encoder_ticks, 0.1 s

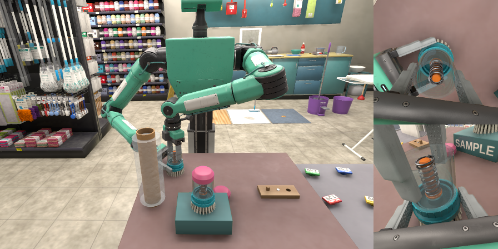R joints -8 45 -34 118 -89 23 -64, 410 -104 36, 42 86 -29, 89 -45 -1, 75. L joints 86 2 -108 104 -99 73 -131, 410 -105 94, 0 0 -100, 82 58 0, 64. Torso joints 876. Camera 1229 32 573, -92 -9 -38, -9 100 -3
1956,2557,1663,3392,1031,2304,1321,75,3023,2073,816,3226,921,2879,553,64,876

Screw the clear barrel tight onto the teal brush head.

1955,2556,1665,3391,1037,2305,1312,70,3034,2068,806,3226,928,2868,331,60,876
